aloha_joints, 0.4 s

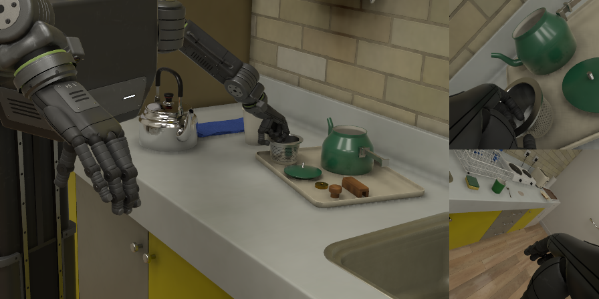R joints 28 89 -6 119 -98 77 -150, 445 -387 337, 0 0 -100, 100 0 0, 81, tips 13 -10 103, 18 89 104, 3 90 105, -11 90 102, -24 88 86. L joints 86 138 -125 107 35 -31 72, 98 654 52, 0 0 -100, -41 -91 0, 12, tips 14 -22 91, 14 -57 91, 5 -36 62, -8 -34 55, -18 -33 50. Torso joints 847. Base. Camera 946 -929 626, -50 80 -31, 84 54 4
[1.499, 2.406, -2.173, 1.871, 0.619, -0.542, 1.264, 0.15, 0.014, -0.022, 0.091, 0.014, -0.057, 0.091, 0.005, -0.036, 0.062, -0.008, -0.034, 0.055, -0.018, -0.033, 0.050, 0.485, 1.555, -0.109, 2.080, -1.717, 1.343, -2.614, 1.00, 0.013, -0.010, 0.103, 0.018, 0.089, 0.104, 0.003, 0.090, 0.105, -0.011, 0.090, 0.102, -0.024, 0.088, 0.086, 0.847, 0.000, 0.000, 0.000]

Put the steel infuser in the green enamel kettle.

[1.504, 2.403, -2.182, 1.866, 0.609, -0.539, 1.271, 0.06, 0.014, -0.025, 0.090, 0.015, -0.049, 0.092, 0.005, -0.036, 0.062, -0.008, -0.034, 0.055, -0.018, -0.033, 0.050, 0.485, 1.554, -0.109, 2.080, -1.718, 1.345, -2.614, 1.00, 0.013, -0.010, 0.103, 0.018, 0.089, 0.104, 0.003, 0.090, 0.105, -0.011, 0.090, 0.102, -0.024, 0.088, 0.086, 0.847, 0.000, 0.000, 0.000]
